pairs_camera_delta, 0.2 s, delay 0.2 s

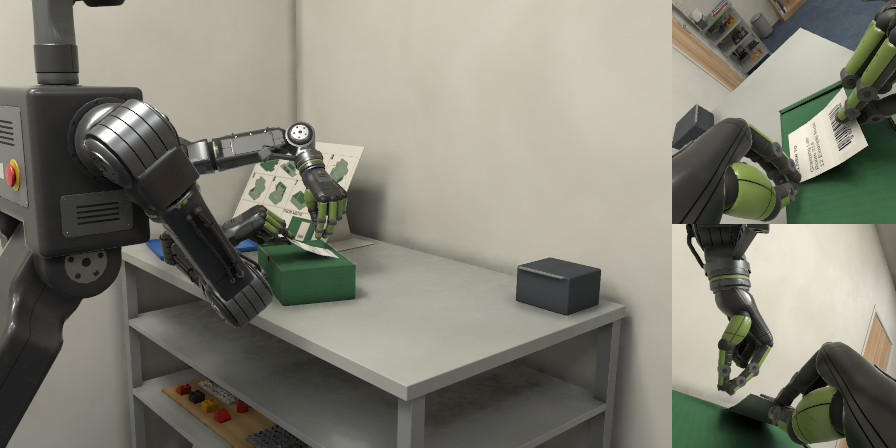R -100 28 1469, 84 40 37, 50 -84 -22, 0, tips 15 41 124, 17 51 125, 6 45 63, -11 43 56, -22 42 51. L -32 19 1540, 1 98 18, -55 -15 82, 0, tips 15 -41 124, 24 -50 125, 6 -50 125, -10 -41 60, -22 -40 55. Base. Camera 442, 0 -98 -20

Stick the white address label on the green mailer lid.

R: position x=-6 y=+16 z=+1 rotation rx=-0.1 ry=+0.0 rz=+0.1 thumb thumb_x=+4 thumb_y=+12 thumb_z=-4 index index_x=+1 index_y=-8 index_z=-3 middle middle_x=+0 middle_y=+0 middle_z=+0 ring ring_x=+0 ring_y=+0 ring_z=+0 little little_x=+0 little_y=+0 little_z=+0 | L: position x=+9 y=+21 z=-25 rotation rx=-0.1 ry=+0.0 rz=-0.1 thumb thumb_x=+0 thumb_y=-3 thumb_z=+0 index index_x=+0 index_y=+2 index_z=-1 middle middle_x=+0 middle_y=+1 middle_z=-1 ring ring_x=+0 ring_y=+0 ring_z=+0 little little_x=+0 little_y=+0 little_z=+0 | base forward=+0 left=+0 turn_left=+0.0
